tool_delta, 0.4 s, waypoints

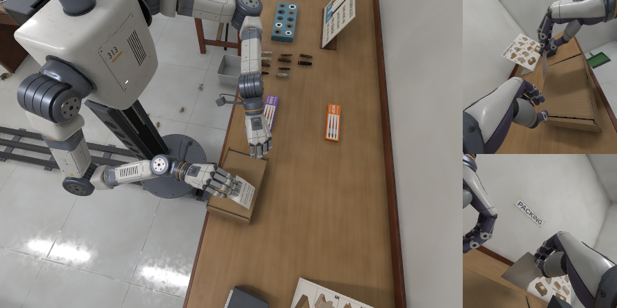R -19 689 220, 82 47 -31, 44 -88 -17, 0, tips 16 46 121, 21 56 125, 4 56 126, -12 52 120, -27 52 109. L 53 742 360, 3 98 -19, -17 19 97, 19, tips 15 -31 124, 21 -64 125, 4 -66 125, -12 -63 122, -28 -65 109. Base. Camera 1676, -3 90 42, 100 3 0

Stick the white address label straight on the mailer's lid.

R549502503500500500500t501512495i499488495m500494497 L494497503502501507491t500497500i500504500m500505500r500502500l500502500 B500500500
